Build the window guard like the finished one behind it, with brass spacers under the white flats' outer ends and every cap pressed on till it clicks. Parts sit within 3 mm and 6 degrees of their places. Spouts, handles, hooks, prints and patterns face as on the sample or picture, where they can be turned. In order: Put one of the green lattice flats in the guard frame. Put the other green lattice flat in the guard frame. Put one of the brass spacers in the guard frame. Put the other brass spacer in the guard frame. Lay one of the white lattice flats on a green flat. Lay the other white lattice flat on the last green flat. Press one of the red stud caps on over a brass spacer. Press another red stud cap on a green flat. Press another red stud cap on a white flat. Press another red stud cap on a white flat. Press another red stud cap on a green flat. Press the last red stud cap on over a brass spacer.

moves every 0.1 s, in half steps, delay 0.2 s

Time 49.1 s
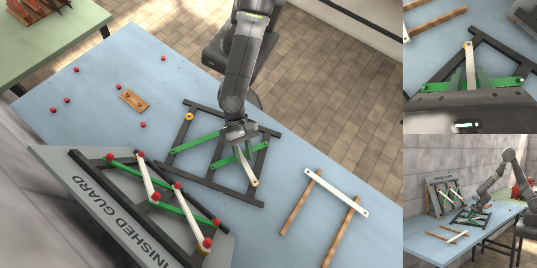C566 R545670302529570435409499459032e536542375

R595474469504482503500
R604484464504482503500
R604490464502484500500
R604496466502484500500
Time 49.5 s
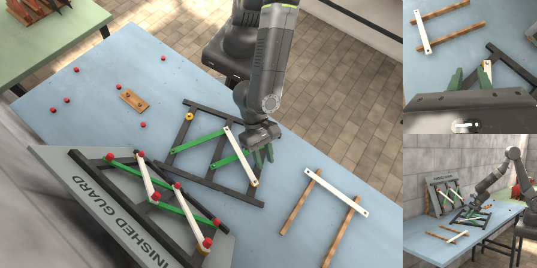C566 R562663296535572440414499449038e546539379

R604498466502482500500
R606498465502482502500
R604498466502482502500
R604500466502482500500
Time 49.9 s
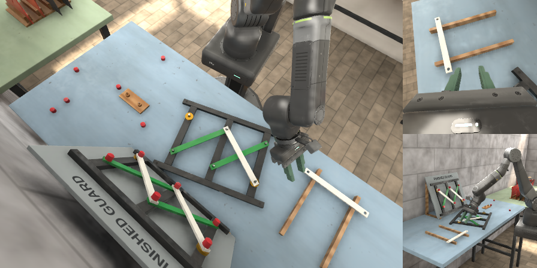C566 R585662288542573447421500438038e558542375

R602504466502484500500
R602508466502484502500
R591514473502484502500
R572520478502486502500
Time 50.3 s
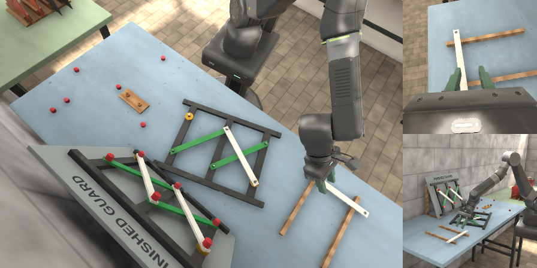C566 R608663280547575454430500429038e570547369

R544516486
R517506496
R502498502498498500500
hold
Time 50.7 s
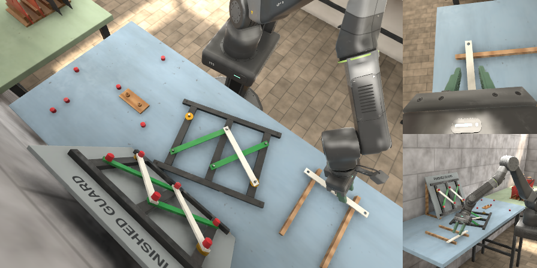C566 R621667275549577459436500423038e579555364

R500498502500500500500
hold
hold
R503512496
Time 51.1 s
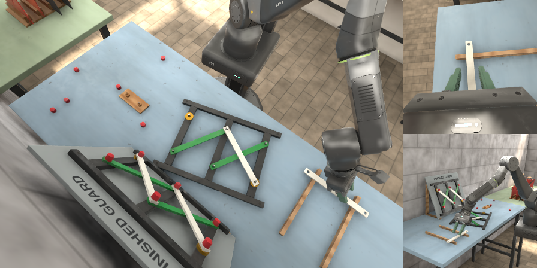C566 R621667275550577459436500423038e579555364

R507526493
R507528495
R502520498
R500510502
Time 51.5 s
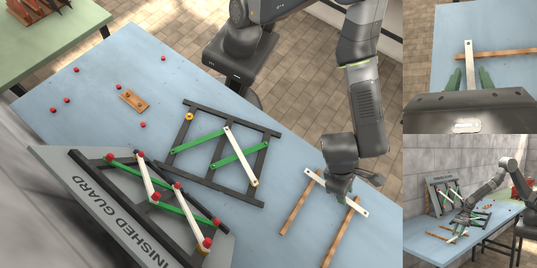C566 R622671274550577459436500423038e580557362

R500502502
hold
R500498502500500500462
hold
hold
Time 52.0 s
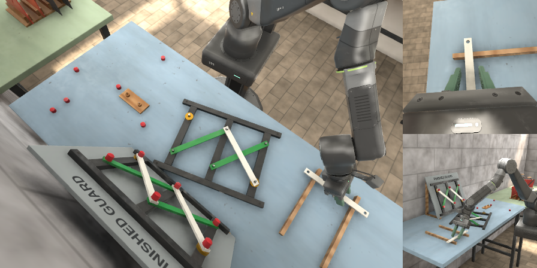C566 R623674274550577459436500423038e581559360

hold
hold
hold
hold
hold
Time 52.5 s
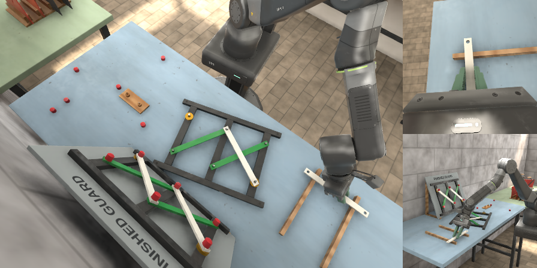C566 R623674274550577459436500423018e581559360

R491472505498502498500
R478450511498504498500
R446446523500508500500
R418462535502510500500
R402476539500512500500
R397486540500512502500
